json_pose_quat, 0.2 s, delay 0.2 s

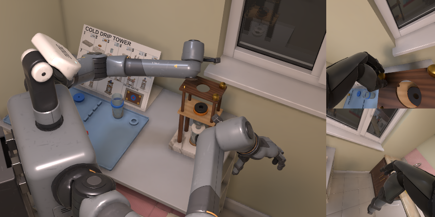R 542 -224 1337, 0 0 -100, 100 0 0, 96, tips 17 -13 122, 29 106 123, 6 107 125, -18 107 121. L 652 352 1159, 0 0 -100, -40 -92 0, 19, tips 17 -27 124, 25 -64 125, 6 -61 125, -13 -40 66. Base. Camera -14 -780 2315, 30 62 -72, 91 -40 3
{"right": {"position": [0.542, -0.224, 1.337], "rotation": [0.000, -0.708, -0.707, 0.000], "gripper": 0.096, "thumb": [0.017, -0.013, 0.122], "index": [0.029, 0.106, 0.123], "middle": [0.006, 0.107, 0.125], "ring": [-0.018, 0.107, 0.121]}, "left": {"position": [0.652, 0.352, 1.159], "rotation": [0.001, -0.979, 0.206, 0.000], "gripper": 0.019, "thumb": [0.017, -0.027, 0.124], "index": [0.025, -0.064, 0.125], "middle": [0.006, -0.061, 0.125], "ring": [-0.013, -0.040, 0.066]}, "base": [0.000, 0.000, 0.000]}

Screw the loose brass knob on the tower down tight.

{"left": {"position": [0.651, 0.353, 1.159], "rotation": [-0.002, -0.835, 0.551, 0.001], "gripper": 0.002, "thumb": [0.018, -0.038, 0.122], "index": [0.024, -0.057, 0.124], "middle": [0.006, -0.059, 0.123], "ring": [-0.013, -0.040, 0.062]}}
